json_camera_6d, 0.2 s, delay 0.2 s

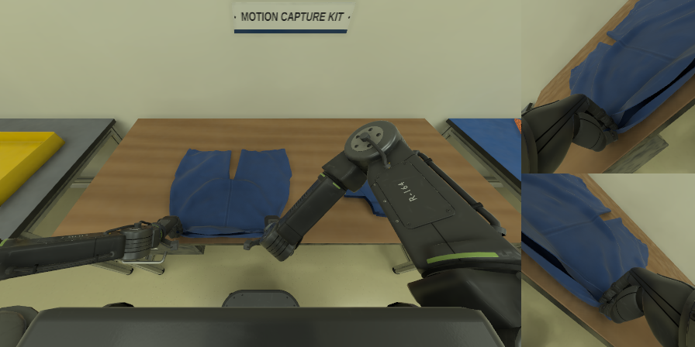R 30 212 620, 0 67 74, 0 -74 67, 0, tips 13 35 104, 18 44 106, 3 42 106, -11 41 102, -24 42 92. L -294 214 622, 0 67 74, 0 74 -67, 0, tips 13 -33 104, 19 -45 106, 3 -42 106, -11 -41 103, -24 -42 92. Base. Head 0 52. Camera 1441, 0 -62 -78
{"right": {"position": [0.030, 0.212, 0.620], "rotation": [-1.000, 0.002, -0.001, -0.002, -0.739, 0.673], "gripper": 0.000, "thumb": [0.013, 0.035, 0.104], "index": [0.018, 0.044, 0.106], "middle": [0.003, 0.042, 0.106], "ring": [-0.011, 0.041, 0.102], "little": [-0.024, 0.042, 0.092]}, "left": {"position": [-0.294, 0.214, 0.622], "rotation": [1.000, 0.000, 0.001, 0.001, 0.740, -0.672], "gripper": 0.000, "thumb": [0.013, -0.033, 0.104], "index": [0.019, -0.045, 0.106], "middle": [0.003, -0.042, 0.106], "ring": [-0.011, -0.041, 0.103], "little": [-0.024, -0.042, 0.092]}, "base": [0.000, 0.000, 0.000], "head": [0.000, 0.900]}

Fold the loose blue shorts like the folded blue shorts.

{"right": {"position": [0.030, 0.213, 0.621], "rotation": [-1.000, 0.002, -0.001, -0.002, -0.738, 0.674], "gripper": 0.030, "thumb": [0.013, 0.019, 0.105], "index": [0.017, 0.062, 0.104], "middle": [0.004, 0.062, 0.105], "ring": [-0.011, 0.057, 0.102], "little": [-0.024, 0.059, 0.092]}, "left": {"position": [-0.294, 0.214, 0.622], "rotation": [1.000, 0.000, 0.001, 0.001, 0.739, -0.673], "gripper": 0.031, "thumb": [0.013, -0.019, 0.105], "index": [0.017, -0.062, 0.104], "middle": [0.004, -0.062, 0.104], "ring": [-0.011, -0.058, 0.102], "little": [-0.024, -0.058, 0.092]}, "base": [0.000, 0.000, 0.000], "head": [-0.002, 0.900]}
